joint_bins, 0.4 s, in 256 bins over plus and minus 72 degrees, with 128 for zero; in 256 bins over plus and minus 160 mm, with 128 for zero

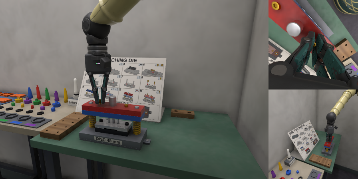R joints 139 49 30 130 -76 -58 -138, 562 -262 947, 0 1 -100, -31 95 1, 7. Torso joints 635. Base. Camera 21 -428 1114, 97 8 -24, 8 -100 0

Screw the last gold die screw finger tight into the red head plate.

128 128 128 128 128 128 128 0 128 128 128 128
